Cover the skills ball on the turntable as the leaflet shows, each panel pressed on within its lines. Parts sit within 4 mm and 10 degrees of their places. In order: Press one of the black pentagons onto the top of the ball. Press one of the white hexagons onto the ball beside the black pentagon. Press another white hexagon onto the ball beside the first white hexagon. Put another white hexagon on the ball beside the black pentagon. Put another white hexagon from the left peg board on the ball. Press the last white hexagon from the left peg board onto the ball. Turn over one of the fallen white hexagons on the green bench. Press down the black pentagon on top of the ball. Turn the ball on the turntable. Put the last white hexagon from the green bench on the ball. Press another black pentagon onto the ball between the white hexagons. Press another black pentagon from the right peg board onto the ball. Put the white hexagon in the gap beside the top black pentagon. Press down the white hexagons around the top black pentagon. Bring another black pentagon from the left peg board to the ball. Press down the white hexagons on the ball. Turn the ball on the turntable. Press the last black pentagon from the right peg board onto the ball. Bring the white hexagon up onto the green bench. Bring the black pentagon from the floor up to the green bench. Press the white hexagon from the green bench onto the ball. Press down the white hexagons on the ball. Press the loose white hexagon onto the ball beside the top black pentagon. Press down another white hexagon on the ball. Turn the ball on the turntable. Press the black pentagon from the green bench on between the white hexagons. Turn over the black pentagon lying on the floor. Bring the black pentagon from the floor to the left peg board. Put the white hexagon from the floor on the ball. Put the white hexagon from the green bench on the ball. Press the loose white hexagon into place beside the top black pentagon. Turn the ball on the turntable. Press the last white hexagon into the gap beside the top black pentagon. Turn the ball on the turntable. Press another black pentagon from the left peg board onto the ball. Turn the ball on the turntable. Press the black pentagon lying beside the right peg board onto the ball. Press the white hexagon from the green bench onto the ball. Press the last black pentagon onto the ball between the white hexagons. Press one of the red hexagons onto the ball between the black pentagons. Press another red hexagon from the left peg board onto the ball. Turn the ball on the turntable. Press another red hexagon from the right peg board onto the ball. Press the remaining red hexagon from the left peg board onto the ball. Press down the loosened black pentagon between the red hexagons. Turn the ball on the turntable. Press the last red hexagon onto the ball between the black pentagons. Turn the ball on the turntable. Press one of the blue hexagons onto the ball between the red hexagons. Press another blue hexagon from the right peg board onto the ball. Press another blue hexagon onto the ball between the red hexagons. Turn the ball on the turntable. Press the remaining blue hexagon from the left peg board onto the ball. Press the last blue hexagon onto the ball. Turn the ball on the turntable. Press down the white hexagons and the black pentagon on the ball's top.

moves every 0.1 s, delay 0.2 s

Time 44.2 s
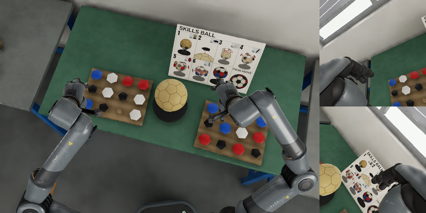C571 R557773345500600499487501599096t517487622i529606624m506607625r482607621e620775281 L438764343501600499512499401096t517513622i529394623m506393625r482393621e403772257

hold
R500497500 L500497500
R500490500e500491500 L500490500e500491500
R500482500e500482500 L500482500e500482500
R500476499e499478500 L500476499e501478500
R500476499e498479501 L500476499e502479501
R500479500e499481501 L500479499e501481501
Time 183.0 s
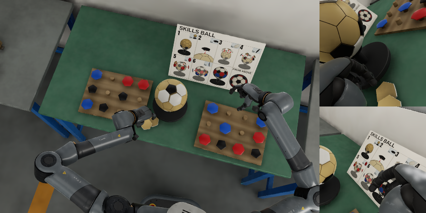C571 R585825367459591489475500597040t517507624i527585625m506544575r487540567e640801265 L487873358500600500421500438038t517491624i527417625m506456575r487460567e404790290

hold
L499504500500496500500
L499508499500492500500
L499512499500492500500
L499514500500493500500
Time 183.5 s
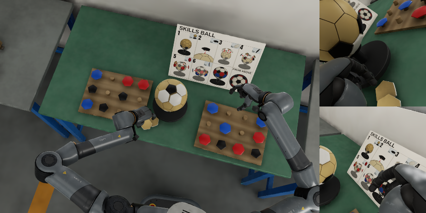C571 R585825367459591489475500597040t517507624i527585625m506544575r487540567e640801265 L487875358500600500423500437038t517491624i527417625m506456575r487460567e404791290

L499513500500495500500
L499510500500497500500
hold
L500501500
hold
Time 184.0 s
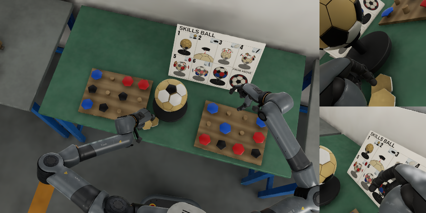C571 R585825367459591489475500597040t517507624i527585625m506544575r487540567e640801265 L486881358500600500431500428038t517491624i527417625m506456575r487460567e404797289

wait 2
L500502500
L500504500
L500504500
L500504499
L500504499
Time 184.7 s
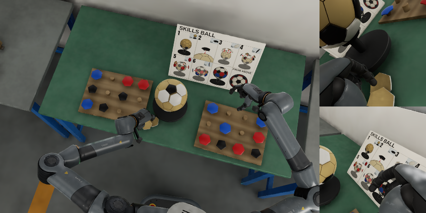C571 R585825367459591489475500597040t517507624i527585625m506544575r487540567e640801265 L486883358500600500431500428038t517491624i527417625m506456575r487460567e404798290

L500504500
L500504500
L500504500
hold
hold
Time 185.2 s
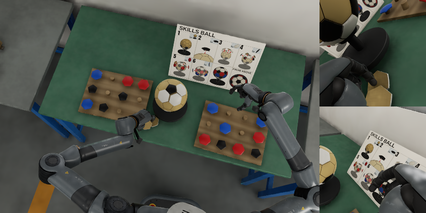C571 R585825367459591489475500597040t517507624i527585625m506544575r487540567e640801265 L486885357500600500431500428038t517491624i527417625m506456575r487460567e404799290

hold
L500500501
L500500502
L500501503
L500503502
L501503501
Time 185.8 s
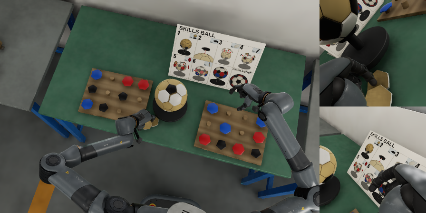C571 R585825367459591489475500597040t517507624i527585625m506544575r487540567e640801265 L486886358500600500431500428038t517491624i527417625m506456575r487460567e404800290

hold
L500500500
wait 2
Lt500494500i499505500
hold
Li500505500
Lt500501500i500501500
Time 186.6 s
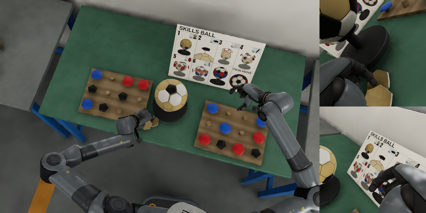C571 R585825367459591489475500597040t517507624i527585625m506544575r487540567e640801265 L487886359500600500431500428037t517490624i527417625m506456575r487460567e405801291

Lt501497500i500504500m500500499r500500499
Lt501493499i500508499m500500497r500500497
hold
Lt500491499i499508499m500500497r500500497
Lm500500497r500500497
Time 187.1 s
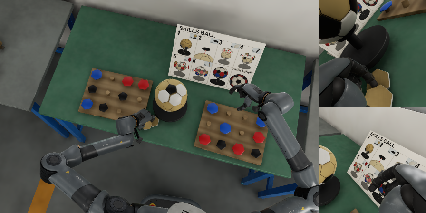C571 R585825367459591489475500597040t517507624i527585625m506544575r487540567e640801265 L487886359500600500431500428031t517487624i526421625m506456574r487460566e405801291

Lm500500497r500500497
Li499508499m500500497r500500497
hold
Lm500500497r500500497
L500499500
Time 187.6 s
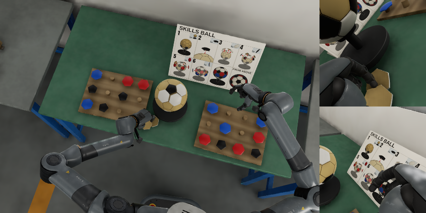C571 R585825367459591489475500597040t517507624i527585625m506544575r487540567e640801265 L487886359500600500431500428030t516486623i526422625m506456569r487460561e405801291

L499497500
L499495499t502492499m500500497r500499499
L500493498
L501492497
L504491495m500499499r500499499
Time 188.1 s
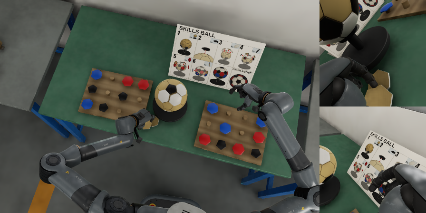C571 R585825367459591489475500597040t517507624i527585625m506544575r487540567e640801265 L486885358500600500431500428030t516486623i526422625m506456565r487459558e405800290

L508491492
L513492488
L517494486
L522495484e503505504
L525498484e506509507
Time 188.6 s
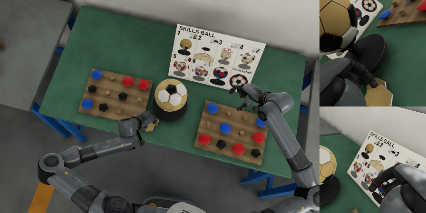C571 R585825367459591489475500597040t517507624i527585625m506544575r487540567e640801265 L491880354500600500431500428031t516486623i526422625m506455563r487458557e404798289

L527500486e508512509
L529501487e509514510
L529502490e513515513
L530502493
L531502496
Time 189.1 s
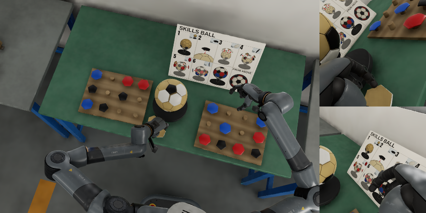C571 R585825367459591489475500597040t517507624i527585625m506544575r487540567e640801265 L505880346500600500431500428031t516486623i526422625m506455563r487458557e407804293

L532502499
L532501502
L530501506
L528502508
L525502510
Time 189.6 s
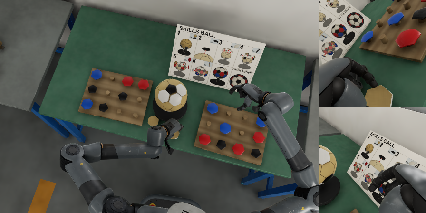C571 R585825367459591489475500597040t517507624i527585625m506544575r487540567e640801265 L522881345500600500431499428031t516486623i526422625m506455563r487458557e418813302

L522504510
L518505509
L513506507e513503506
L509506505e509502504
L506505503
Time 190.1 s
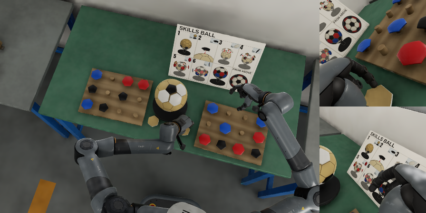C571 R585825367459591489475500597040t517507624i527585625m506544575r487540567e640801265 L535883350499600499431499428031t516486623i526422625m506455563r487458557e430818309

L504503502
hold
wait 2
L499501500
L500503500
L500504500
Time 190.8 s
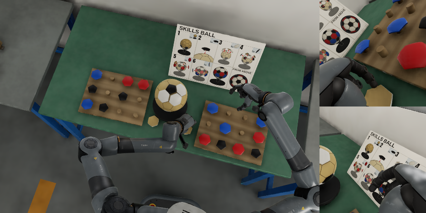C571 R585825367459591489475500597040t517507624i527585625m506544575r487540567e640801265 L537885352500600500431500428031t516486623i526422625m506455563r487458557e434819310

L500504500
L500503500
L500503500
hold
L499502500
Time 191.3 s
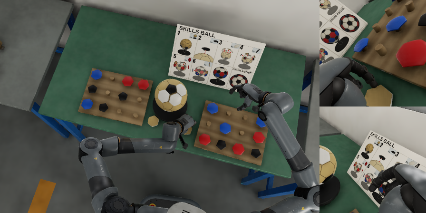C571 R585825367459591489475500597040t517507624i527585625m506544575r487540567e640801265 L537887352500600500431500428031t516486623i526422625m506455563r487458557e434820310

L499502500
L500503500
L500500500
hold
hold
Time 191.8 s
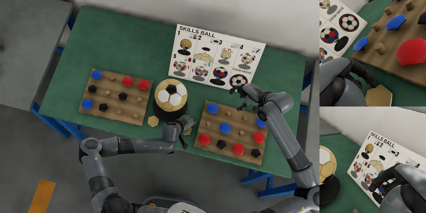C571 R585825367459591489475500597040t517507624i527585625m506544575r487540567e640801265 L537888352500600500431500428031t516486623i526422625m506455563r487458557e434821309

hold
hold
hold
Lt501495500i499505500r500499500
L500499500t500499500i500501500r500499500
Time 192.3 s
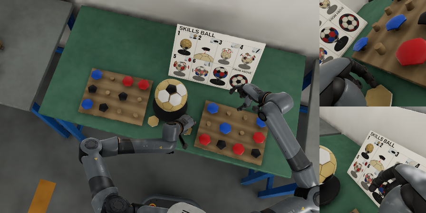C571 R585825367459591489475500597040t517507624i527585625m506544575r487540567e640801265 L537888352500600500431500428031t516486623i526422625m506455563r487458557e434821309

Lt500501500i500499500r500501500
Lt500501500i500499500r500501500
Lt500502500i500498500
Lt500503500i500498500
Lt500503500i500497500
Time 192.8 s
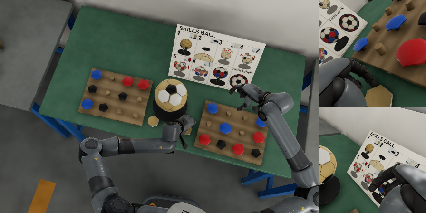C571 R585825367459591489475500597040t517507624i527585625m506544575r487540567e640801265 L537887352500600500431500428033t516488623i527420625m506455563r487458557e434821310

Lm500501504r500501504
Lm500500506r500501505
Lt501500500m500500506r500502506
Lm500500506r500500506
L500499499m500500505r500500505
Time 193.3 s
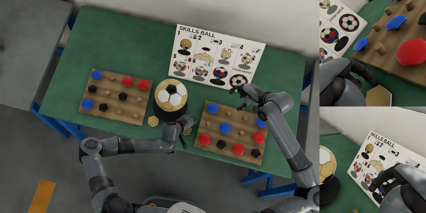C571 R585825367459591489475500597040t517507624i527585625m506544575r487540567e640801265 L537887352500600500431500428037t516491623i527417625m506456568r487459561e434821310

L500497499m500500504
L499493500
L498488499
L497485497m500500501
L495484495
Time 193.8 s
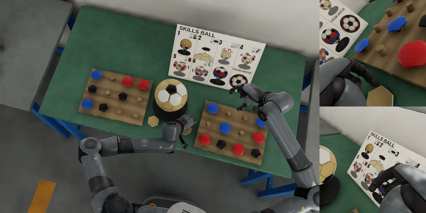C571 R585825367459591489475500597040t517507624i527585625m506544575r487540567e640801265 L537885352500600500431500428037t517491623i527417625m506456574r487460566e434820310

L495486496
L497490497
hold
L500499500500500500500
hold
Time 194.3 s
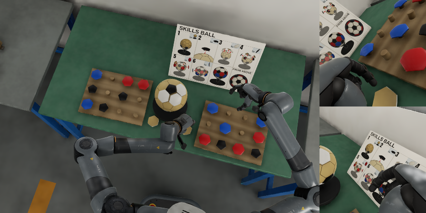C571 R585825367459591489475500597040t517507624i527585625m506544575r487540567e640801265 L535878350500600500431500428037t517491623i527417625m506456575r487460566e430816309

hold
Li500499500
Lt500503501i500495501m500500507
Lt500511501i501487501m500495525
Lt500518500i502481499m500470544
Lt500518498i502483498m500448541
Li501489498m500448524
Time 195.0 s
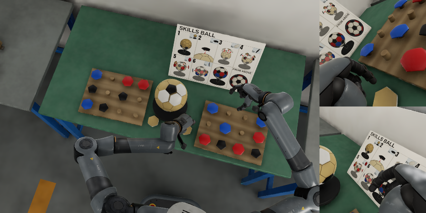C571 R585825367459591489475500597040t517507624i527585625m506544575r487540567e640801265 L535878350500600500431500428049t517497624i528408626m506455591r487460566e430816309

Lm500466505
Lm500482500
Lt500501500
Lt500501500
hold
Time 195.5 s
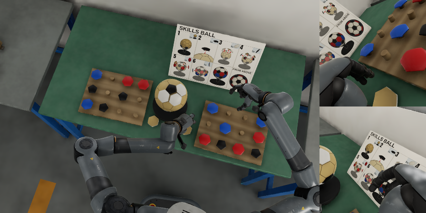C571 R585825367459591489475500597040t517507624i527585625m506544575r487540567e640801265 L535878350500600500431500428096t517512622i529395624m506395625r487460566e430816309

L501500500500501500500t500496502i500504501m500504500
L504501502500503500500t500491502i499510501m500510500
L506502504500505500500t500489501i499510500m500511499
L507502505500506500500t500488501i499508499m500511500
L508502505500506500500i499508499m500512500
L508501504501506499500i499509500m500512500
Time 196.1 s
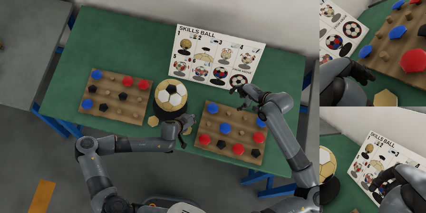C571 R585825367459591489475500597040t517507624i527585625m506544575r487540567e640801265 L536879351500600500428500431086t517506623i528406626m506402625r487460566e431816310

L506501503501505499500t500496498i500505500m500505500
L503501502500503500500t500498500i500501500
L501502501t500497500i500503500m500503500r500500499
L500505500t500498500i500502500m500502500r500500501
L500508499t500497500m500502500
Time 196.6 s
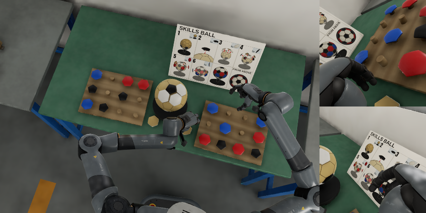C571 R585825367459591489475500597040t517507624i527585625m506544575r487540567e640801265 L540880353500600500421500438064t517495624i527415625m506414625r487460566e434815312

L500509499t500497500r500500501
L499509500t500498500i500501500m500502500
L499507500t500501500i500500499m500501500
L500505500t500499500i500501500
L500505500t500498500i500499500m500499500
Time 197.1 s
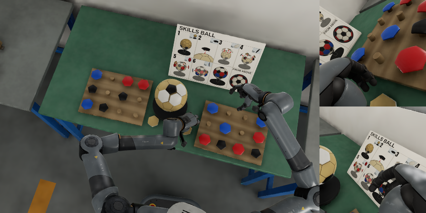C571 R585825367459591489475500597040t517507624i527585625m506544575r487540567e640801265 L540884353500600500421500438059t517492624i527417625m506416625r487460567e435817311

L500505500
L500504500
hold
L500501500
hold
